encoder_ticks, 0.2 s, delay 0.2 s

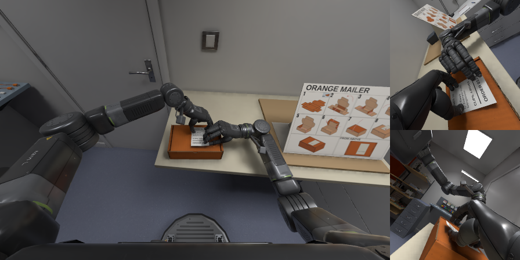R joints 23 18 -14 83 114 -86 -77, 404 -54 973, -13 81 -57, -3 57 82, 17, tips 14 29 124, 23 61 126, 6 61 125, -10 40 66, -21 39 60. L joints 73 24 -79 87 86 -58 -22, 474 -22 964, 0 1 -100, -18 98 1, 42, tips 15 -19 124, 24 -76 125, 6 -75 125, -10 -40 66, -22 -39 60. Torso joints 359. Base. Camera 70 1 1447, 64 0 -77, 0 -100 0
2311,2254,1888,2988,3340,1074,1177,17,14,29,124,23,61,126,6,61,125,-10,40,66,-21,39,60,2875,2318,1151,3036,3031,1385,1795,42,15,-19,124,24,-76,125,6,-75,125,-10,-40,66,-22,-39,60,359,0,0,2048

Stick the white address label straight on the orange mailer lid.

2311,2261,1894,2983,3346,1065,1175,20,14,26,125,23,61,126,6,61,125,-10,41,66,-21,39,60,2873,2313,1145,3028,3031,1380,1794,45,15,-19,124,23,-77,125,7,-82,127,-9,-40,65,-21,-40,60,359,0,0,2048
